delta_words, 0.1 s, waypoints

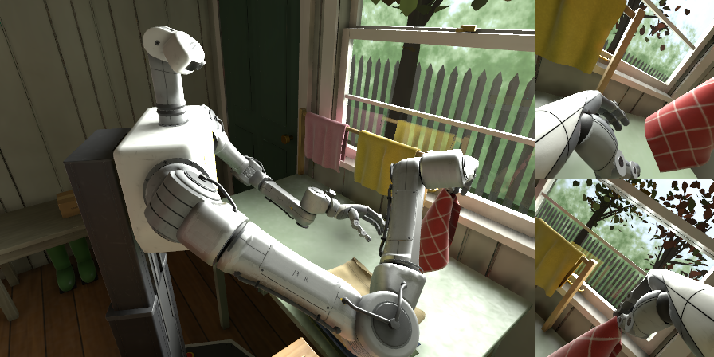R 477 427 740, 33 88 33, 61 -47 64, 0, tips 18 48 134, 27 57 136, 7 48 133, -11 46 128. L 345 666 869, 50 43 -75, -83 0 -56, 60, tips 12 -13 134, 25 -89 135, 7 -89 135, -11 -89 131. Base. Camera 1598, -1 46 89, 100 2 0

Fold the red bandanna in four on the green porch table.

R up 1t505538477i491473486m498493495r500500500 L left 1 away 1 open 1t500500500i500500500m500500500r500500500 B501500500
